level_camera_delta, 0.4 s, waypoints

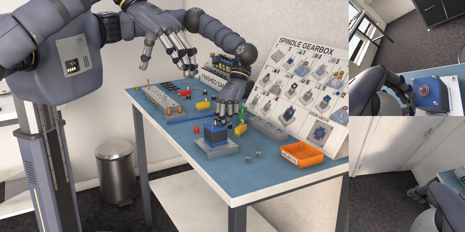R -25 192 730, 0 100 0, 87 0 -49, 96, tips 15 -12 123, 21 106 124, 4 106 125, -13 107 122, -28 104 102. L 140 468 1077, 0 100 1, 61 -1 79, 7, tips 14 -36 124, 24 -57 125, 6 -57 125, -10 -40 63, -21 -39 56. Base. Camera 575, -2 38 92, 100 5 0

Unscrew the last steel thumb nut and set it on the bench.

R500500500500500500500 L499499499499427499493t503490497i499506498m500504498r500500496l500500497 B500500500
